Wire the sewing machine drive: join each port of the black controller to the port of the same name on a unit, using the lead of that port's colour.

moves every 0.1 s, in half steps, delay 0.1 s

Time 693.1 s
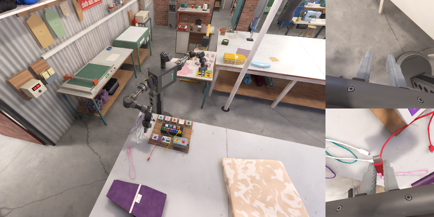C548 R448845469479590461570486430014e408761507 L642807677513585449403499475027e600766760

R498526510507502508500
R498564514515504511500e550506475
R497596516516506512500e566516467
R498610510511504510500
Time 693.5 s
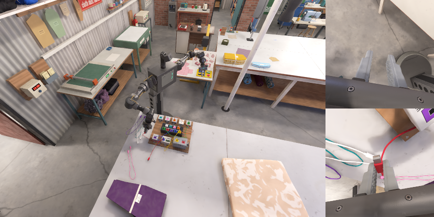C548 R447854472472590468569496427014e414761504 L642807677513585449403500475027e600766760

R500600504
R499580502
R499554502e510534498
R499526502e495524502
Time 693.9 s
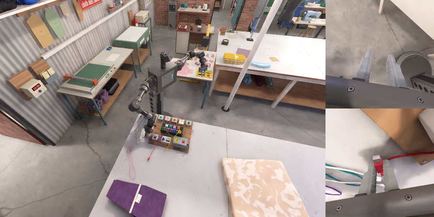C548 R447872472468590471568500426014e424768499 L642807677513585449403500475027e600766760

R499508502e496510503
hold
hold
hold
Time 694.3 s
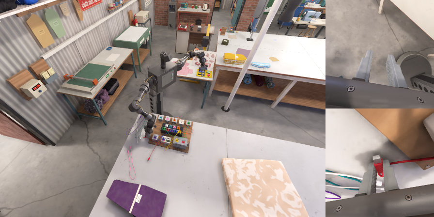C548 R447874473469590471568500427014e424770499 L642807677513585449403499475027e600766760

hold
hold
hold
hold
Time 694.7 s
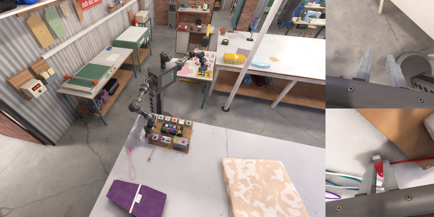C548 R447874473469590471568500427014e424770499 L642807677513585449403499475027e600766760

R502500501500500500513
R502494501
R505478504
R506462505
R511456510
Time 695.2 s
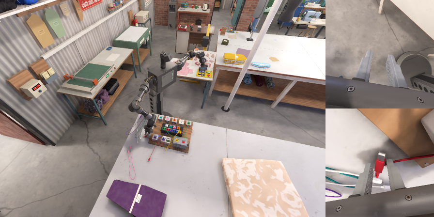C548 R448871473469590471568500427027e424770500 L642807677513585449403500475027e600766760

R511458510
R509466509
R506474505
hold
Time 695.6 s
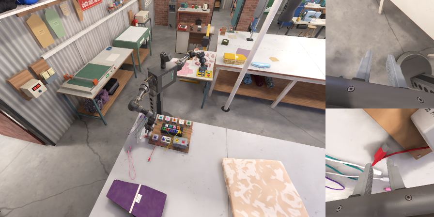C548 R449864475469590471568500427027e423767500 L642807677513585449403499475027e600766760

hold
hold
R500500500
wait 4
R500478500
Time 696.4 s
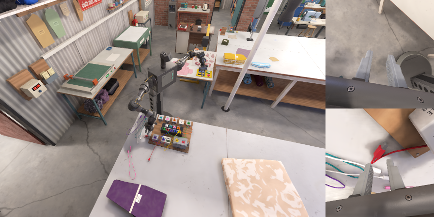C548 R450863475469590471568500427027e423766500 L642807677513585449403499475027e600766760

R498452499500496500500
R498426499504480497500e452468522
R494418499510460494500e428466535
R492440498515438492500e409484547
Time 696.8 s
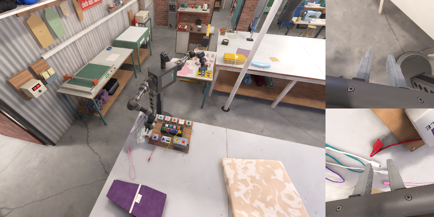C548 R450855475471591470572500430027e418763502 L642807677513585449403499475027e600766760

R489472499516424490500
R487496498513416486500
R488502497506414483500
R489504495499416479500
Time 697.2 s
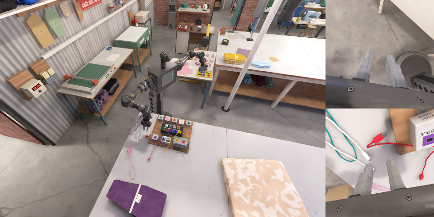C548 R448847475492595470595499470027e399764513 L642807677513585449403499475027e600766760

R490504498493416477500
R490504498486416473500
R492504498480418473500
R490504498473420472500e452546577
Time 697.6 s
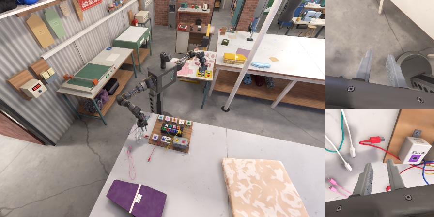C548 R446848474523593472595484526027e382774530 L642807677513585449403499475027e600766760

R490506498472422471500e466538562
R492508498467424471500e478524543
R492510498464426474500e489514523
R492510498461426475500e500504500
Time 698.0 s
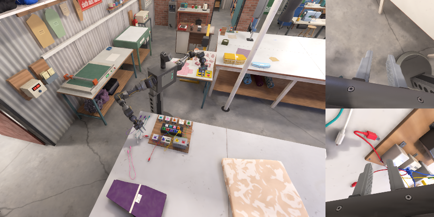C548 R444849474555580476564478573027e375781542 L642807677513585449403499475027e600766760

R492516498459430474500e509496482
R494542499465438477500e522496462
R493564497470450479500e534496447
R492556489481472489500e534470443
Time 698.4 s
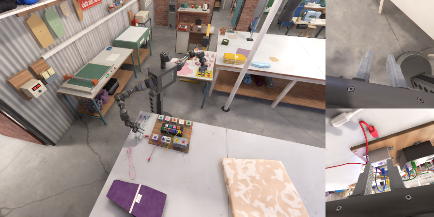C548 R443853474576564489521493598027e376781540 L642807677513585449403499475027e600766760

R495538497491488496500e529448448
R502524505e529452454
R505520509501498498500
R505516504
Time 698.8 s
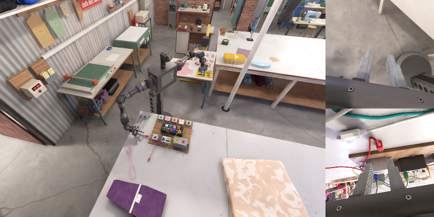C548 R442862473580560494507501600027e383774529 L642807677513585449403500475027e600766760

hold
hold
hold
hold
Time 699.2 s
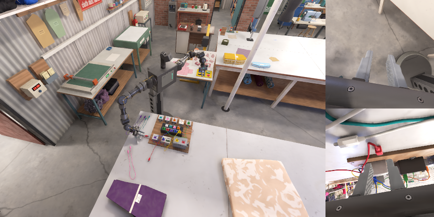C548 R442864473580559495506500600027e386772525 L642807677513585449403500475027e600766760

hold
R503502499
R520512496
R535526497500498500500
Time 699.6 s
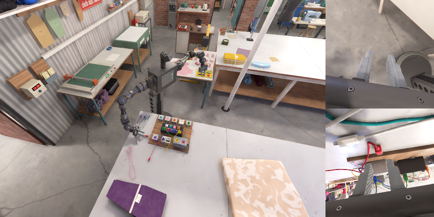C548 R442864473580559494507500600027e386772525 L642807677513585449403499475027e600766760

R537538497
R525542499501498498473
R513528502501500498500
hold
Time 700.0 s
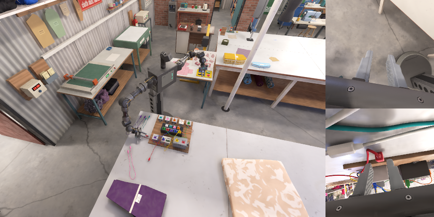C548 R448870473581559496505500600027e396775516 L642807677513585449403499475027e600766760

hold
hold
R500500500
hold
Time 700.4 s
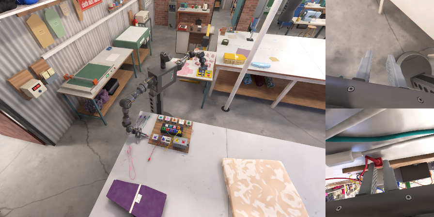C548 R448872473581559495506500600013e397776515 L642807677513585449403500475027e600766760

hold
R498494499e486496511
R498470499504504502500
R500442500505508503500
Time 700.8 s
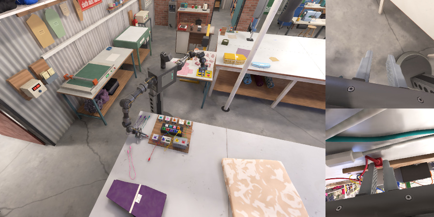C548 R449872473581559495506500600013e397776515 L642807677513585449403499475027e600766760

R505420503508510502500e427466565
R510404507522520504500e433468570 Le502504501
R513386506541536506500
R517378506557548507500
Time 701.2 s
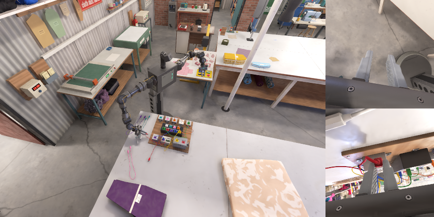C548 R450858473580560493514493599013e384770527 L642807677513585449403499475027e600766760

R522376506563554503500
R526386506563556499500
R531396506561558498500
R540410508561560498500
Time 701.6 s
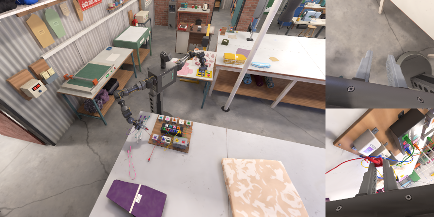C548 R454834474575565490547458578013e376766537 L642807677513585449403499475027e600767760

R550424511560560500500
R559444510562558501500e518510471
R567456512563558499500e525508461
R574472513562558496500
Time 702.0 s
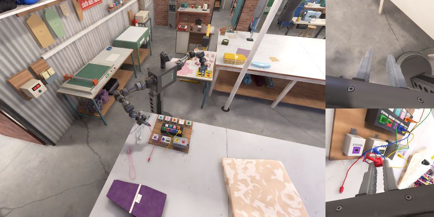C548 R463818476571570488569435531013e377766536 L642807677513585449403500475027e600767760

R580482514559560493500
R584496515558562494500
R585506516557564496500
R583518517556562498500
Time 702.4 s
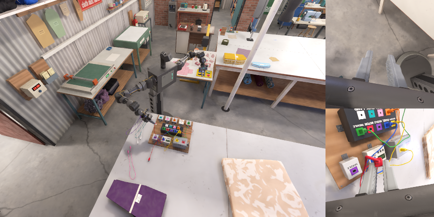C548 R478814479568572489568431474013e383766527 L642807677513585449403500475027e600767760

R583526517556564498500
R577532515555564497500
R571536514554566494500
R563540512551568495500
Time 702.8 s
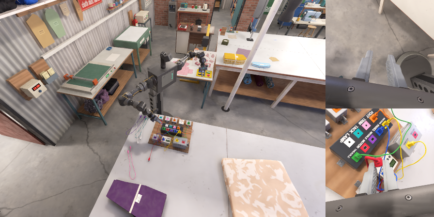C548 R494819482564576488546450426013e394765517 L642807677513585449403500475027e600767760

R554542512550570497500
R550548511549570499500
R547558509547566498500
R537574506537554496500
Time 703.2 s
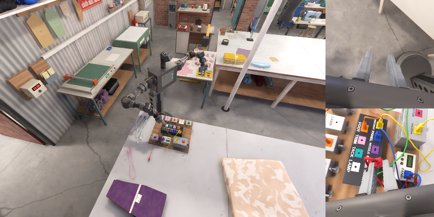C548 R505827484560579486504479402013e404767509 L642807677513585449403500475027e600767760

R522588504526538497500
R508582502514520498500
R504564502505508498500e512518494
R499536502e505508498
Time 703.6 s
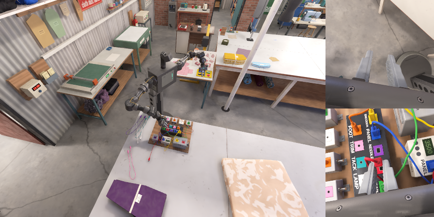C548 R511843485557581485476499403013e412772505 L642807677513585449403499475027e600767760

R499514502e503500499
R500500500500500500500
R500500500
hold
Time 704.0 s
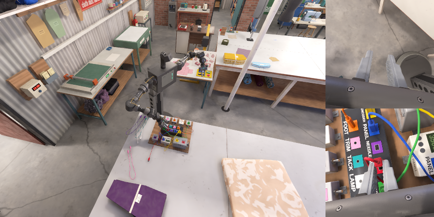C548 R511848485557581485475500403013e413772505 L642807677513585449403499475027e600767760

hold
hold
hold
hold
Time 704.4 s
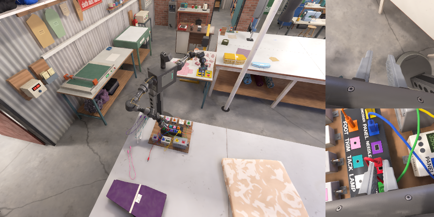C548 R511848485557581485475500403013e413772505 L642807677513585449403500475027e600767760

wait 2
R499502502
R497506501
R496510503
R496510505
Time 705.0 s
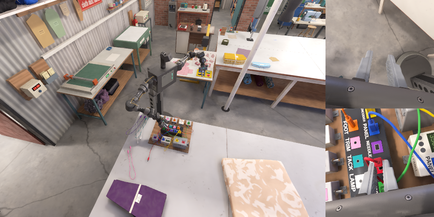C548 R511848485557581485475500403013e413773505 L642807677513585449403499475027e600767760

R497512505
R498512504
R499512502
R500512500
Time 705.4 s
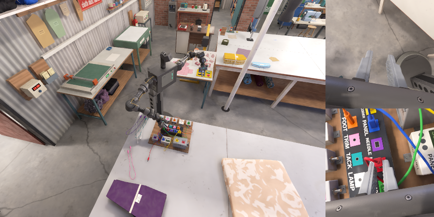C548 R510850486557581485475500403013e412773505 L642807677513585449403499475027e600767760

R500512500
R500512500
R500516500
R500520500
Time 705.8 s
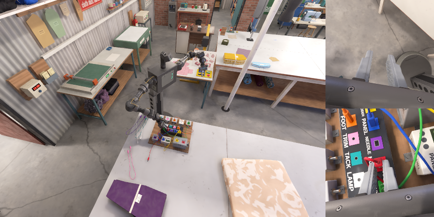C548 R510852486557580485475500403013e412774505 L642807677513585449403500475027e600767759

R501522498
R501516498
R501522498
R501526498
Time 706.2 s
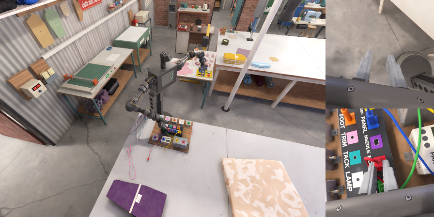C548 R510853486558580485475500403013e412775505 L642807677513585449403500475027e600767759

R501530498
R501534498
R501538498
R503504495500500500500
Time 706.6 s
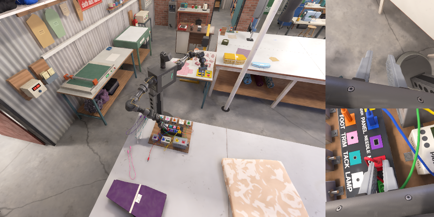C548 R510853486559579484474499403013e412775505 L642807678513585448403500475027e600767760

hold
R503504495502500501500
hold
hold
